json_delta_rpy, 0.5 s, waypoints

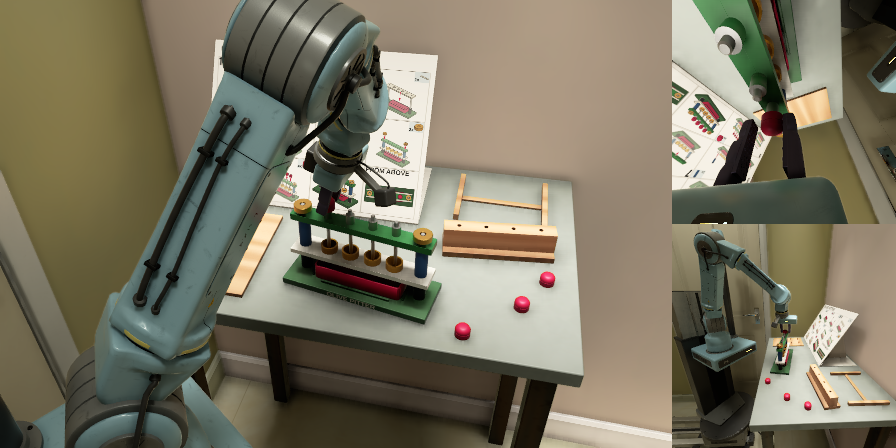R 462 154 160, -11 24 -97, -92 -39 1, 31. Base. Camera -27 -457 736, 50 60 -62, 75 -66 -3

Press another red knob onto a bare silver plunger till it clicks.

{"arm": {"position": {"x": -2.0, "y": -1.1, "z": 5.9}}, "base": {"forward": -0.1, "left": -0.1, "turn_left": 0.0}}
